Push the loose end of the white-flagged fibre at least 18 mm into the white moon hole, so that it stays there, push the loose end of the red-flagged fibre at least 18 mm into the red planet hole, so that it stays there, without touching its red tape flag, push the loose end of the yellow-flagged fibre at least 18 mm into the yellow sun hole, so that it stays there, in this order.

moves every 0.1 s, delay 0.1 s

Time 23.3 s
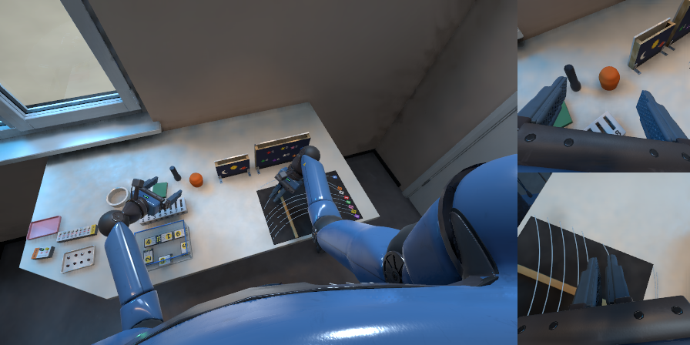C557 R512709353446577464429482568012e545645296 L414683353530551580588517456094e438653237 E484557

hold
R500500504499502499500
R501500509499505498500
R502499516498509497500
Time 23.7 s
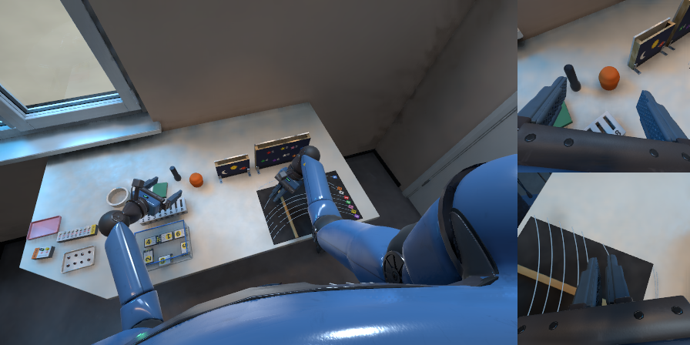C557 R512709354446577465430483569012e545645297 L414683353530551580588517456094e438653237 E484557

R503499523498513496503
R504499527497515496500
R504499530497516495500
R504499531497517494500
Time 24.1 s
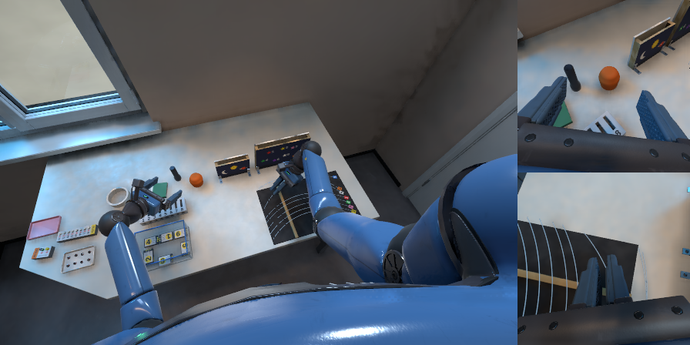C557 R514709363445578471443489581012e546642303 L414683353530551580588517456094e438653237 E484557

R504499530497517495500
R504499528497516495500
R504499525498514495500
R503500518499510497500
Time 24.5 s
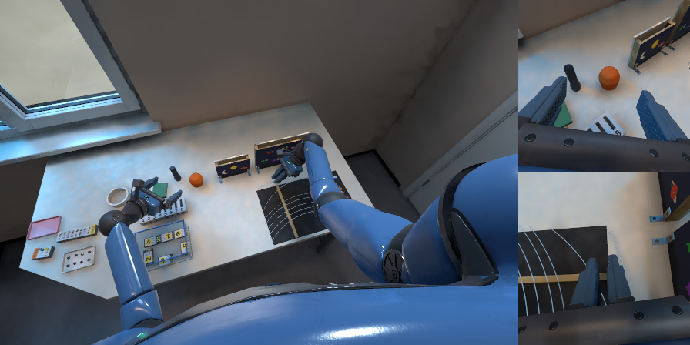C557 R515708376445581481465498594015e547637311 L414683353530551580588517456094e438653237 E484557

R502500511499506498500
R501500505499503499500
hold
hold
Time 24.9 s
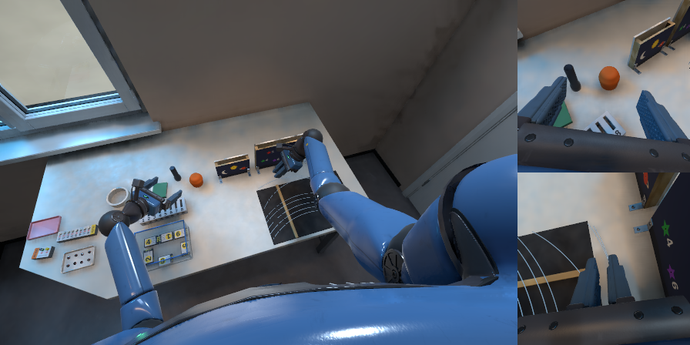C557 R516708382446583485475501597015e547634315 L414683353530551580588517456094e438653237 E484557

R496505498
R492511498501499499497
R487516497
R485519497
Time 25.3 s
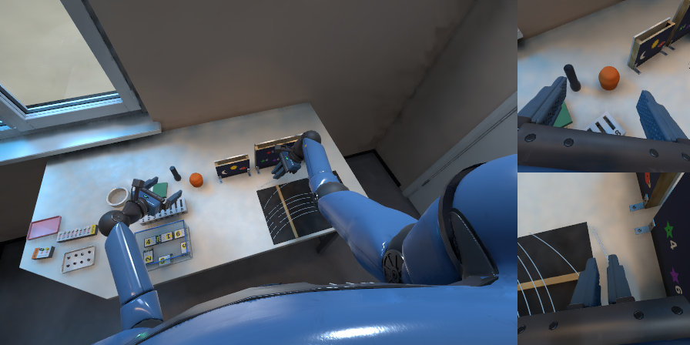C557 R514711382447583486475500597015e546634315 L414683353530551580588517456094e438653237 E484557

R487518497500499499500
R491514498
R496512499
R498510500
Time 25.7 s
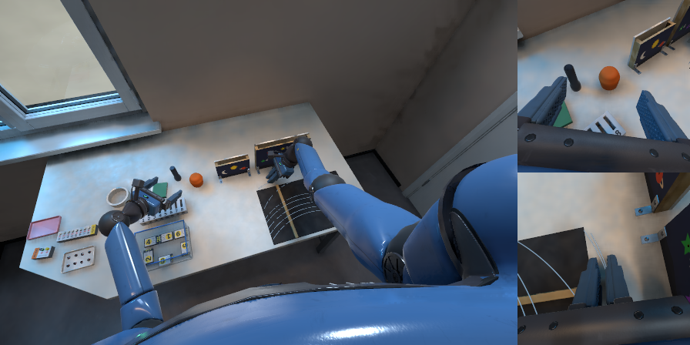C557 R509719380448584485473501596012e543630320 L414683353530551580588517456094e438653237 E484557

R499507500
R499505500
Re500498502
hold
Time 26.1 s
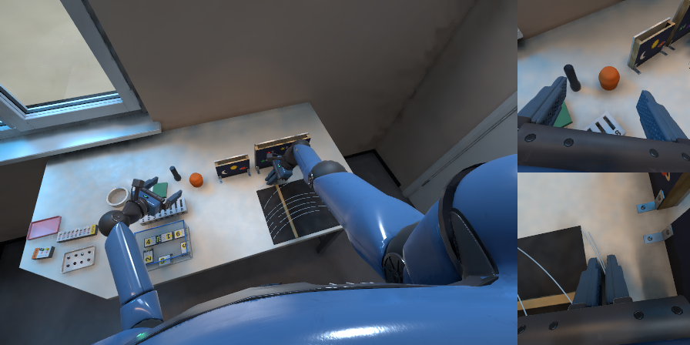C557 R508722380448584485473501596012e542623327 L414683353530551580588517456094e438653237 E484557

hold
R500502499500500500488
Re500500500
hold
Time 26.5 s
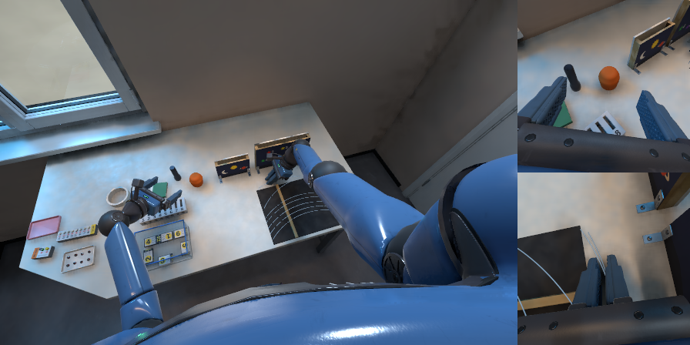C557 R510722382448584486474500597011e544625326 L415683355531551580588517455094e438653239 E484557

hold
hold
hold
hold
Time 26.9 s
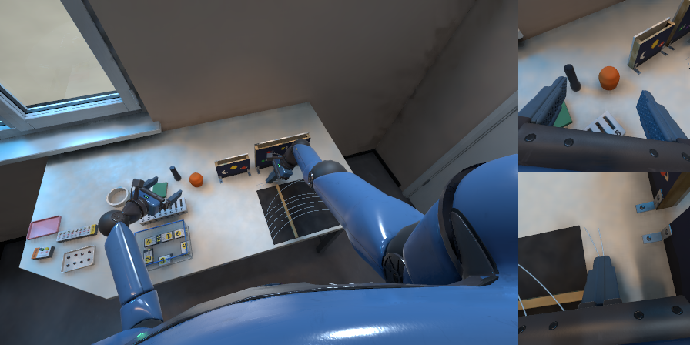C557 R510722382448584486474500597000e544625326 L415683355531551580588517455094e438653239 E484557

hold
R499499499
R499496499
R500489499
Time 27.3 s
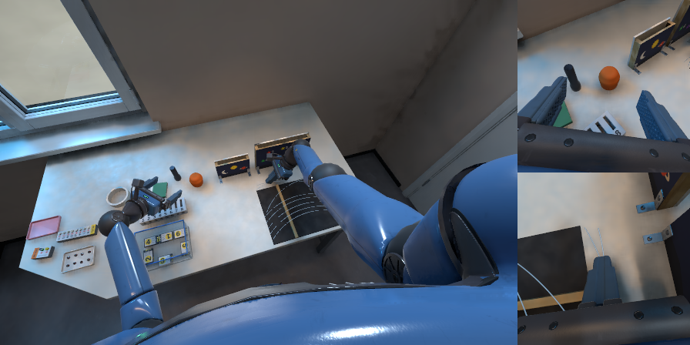C557 R510722381448584485474500596000e544626325 L415683355531551580588517455094e438653239 E484557

R501483498500498501500
R503480497500497502500
R503480497499496502500
R502486497499496502500
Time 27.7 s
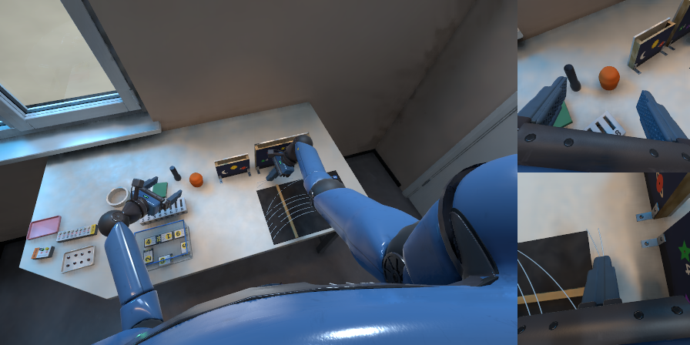C557 R510715381447583484471500596000e544633318 L416683355531551580588517455094e438653239 E484557

R502490499499497502500
R501495499
hold
hold
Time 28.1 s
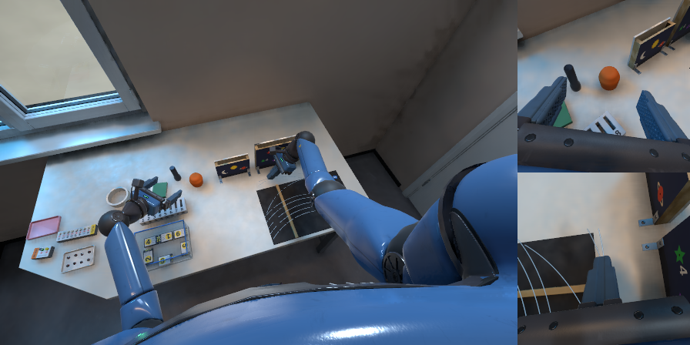C557 R511711380446582481467501595000e545634317 L415683354531551580588517455094e438653239 E484557

hold
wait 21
R500500499
R500499495500498500500
R500499490500496500500
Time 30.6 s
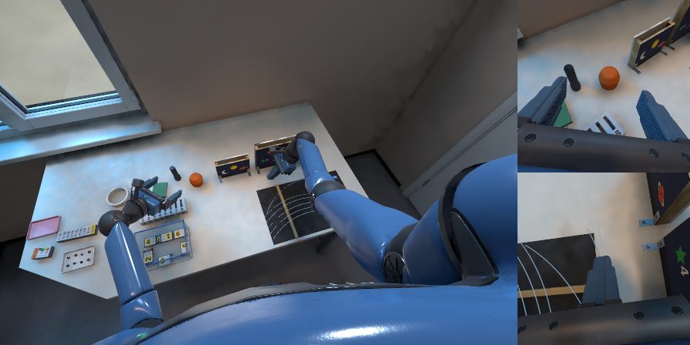C557 R511711380446582481467501594000e545634317 L415683355531551580588517455094e438653239 E484557

R500499482500494500500
R500499475500492500500
R499500472500490500500
R499501472500490500500
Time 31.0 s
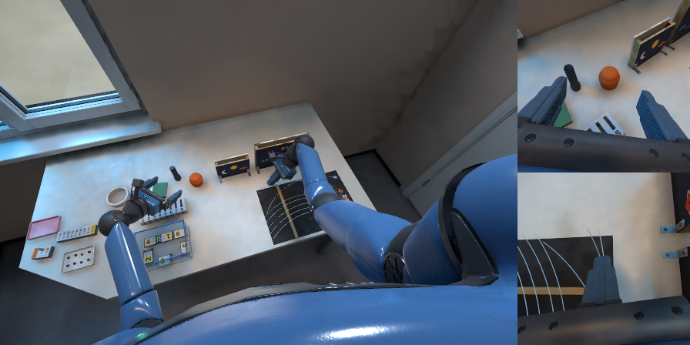C557 R511711371448582475457500590000e545639310 L416683354531551580588517455094e438653239 E484557

R498506477500491500500
R497511483500493500500
R498513490500495500500
R499514495
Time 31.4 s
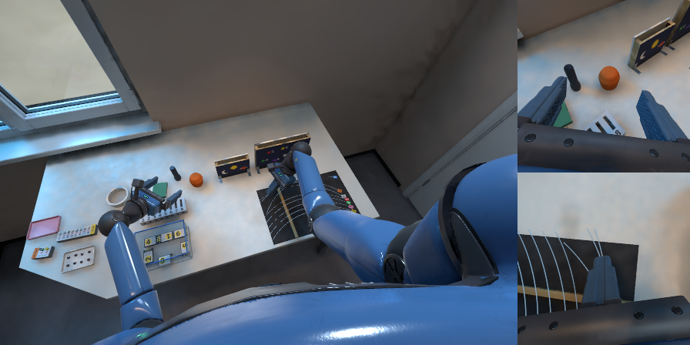C557 R510714362452582470447500585000e544643304 L415683355531551580588517455094e438653239 E484557

R499510499
R500505500500500500512
R500502500
hold
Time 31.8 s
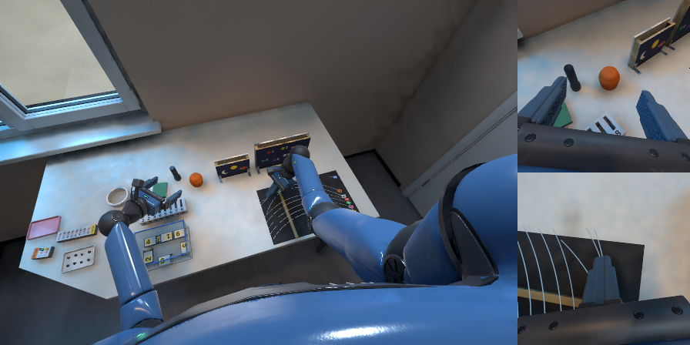C557 R510718361452582469446500584000e543642305 L415683354531551580588517455094e438653239 E484557

hold
hold
hold
hold
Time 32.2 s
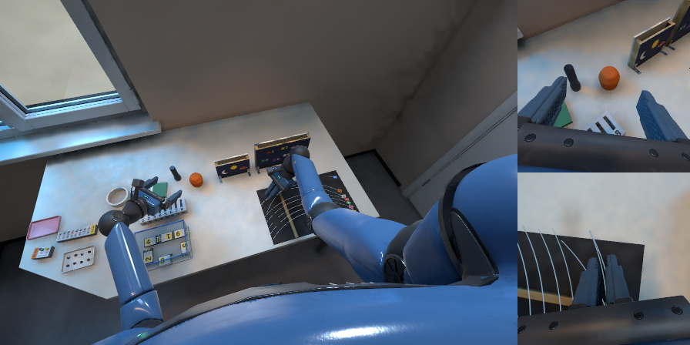C557 R510718361452582469446500584012e543642305 L415683355531551580588517455094e438653239 E484557

R500497500
R500493499500499500500
R499489499499498501500
R497486498498496502500
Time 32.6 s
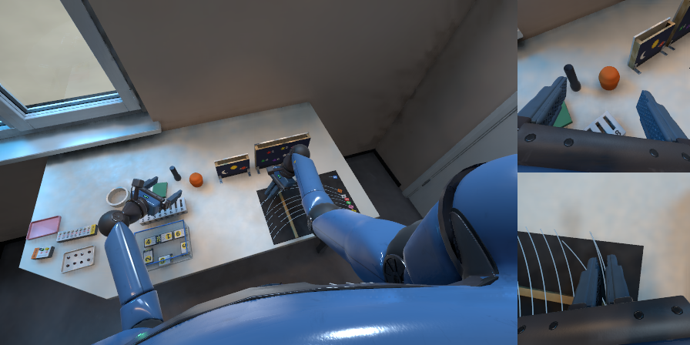C557 R510716361453582468445500583012e543642304 L415683354531551580588517455094e438653239 E484557

R495484497498493503500
R494485496498492503500
R495488497498493503500
R497492498498495502500
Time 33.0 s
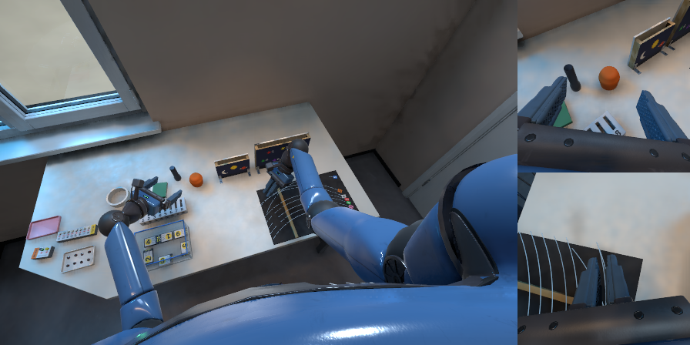C557 R507710360453579461437500577012e543641306 L415683355531551580588517455094e438653239 E484557

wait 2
R500500500
hold
R500500500
R502503500500501500500
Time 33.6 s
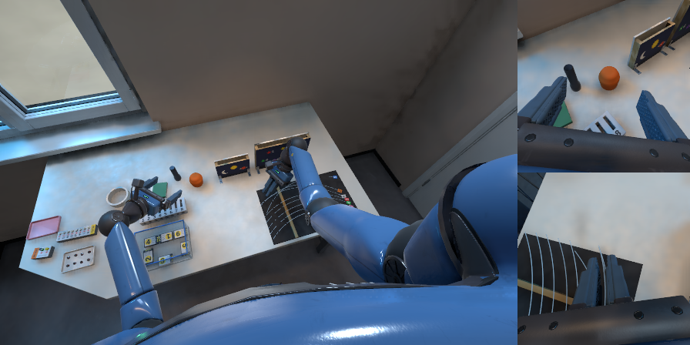C557 R507709359453578459434501576012e542640307 L415683355531551580588517455094e438653239 E484557

R504507500500502500500
R506512499500504500500
R507515499500506500500
R506513499500505500500
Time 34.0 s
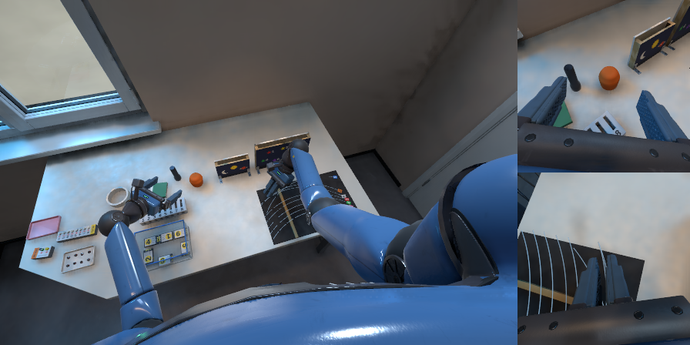C557 R508712359452578460437501578012e543641307 L416683355531551580588517455094e438653239 E484557

R504509499500503500500
R502504499
hold
R500500500
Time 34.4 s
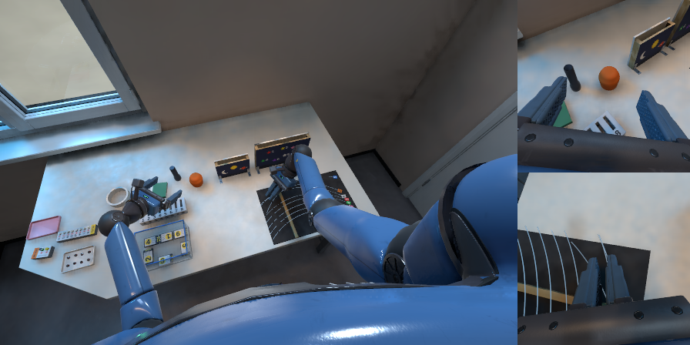C557 R510716359449578463441501581012e544641307 L415683355531551580588517455094e438653239 E484557

hold
hold
R501502500
R501504499
R500505499
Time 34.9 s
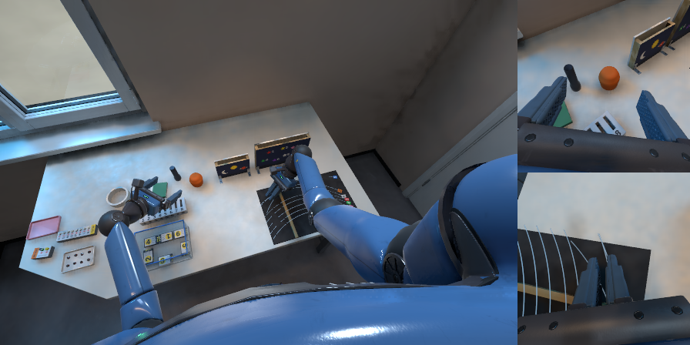C557 R510717359450578463441501581012e544641307 L415683355531551580588517455094e438653239 E484557

R500506500
R500506500
R500504500
R500502500
